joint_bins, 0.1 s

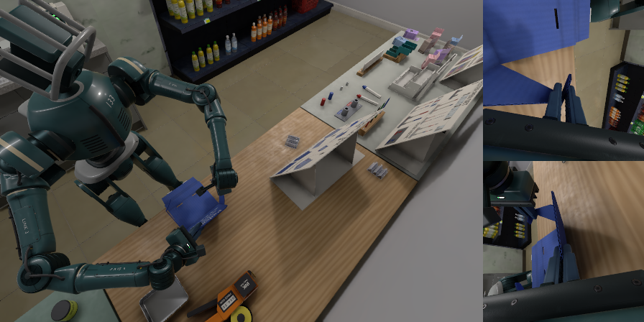R joints 66 37 -72 73 -54 69 -35, 525 -83 87, -12 82 -55, 78 -27 -57, 3. L joints 92 9 -110 61 -69 106 -81, 466 115 69, -46 30 -84, -63 56 54, 8. Torso joints 392. Base. Camera 792 -231 866, -29 49 -82, 87 50 -2

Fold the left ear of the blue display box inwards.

128 128 128 128 128 128 128 0 127 125 127 122 128 129 137 21 128 128 128 128
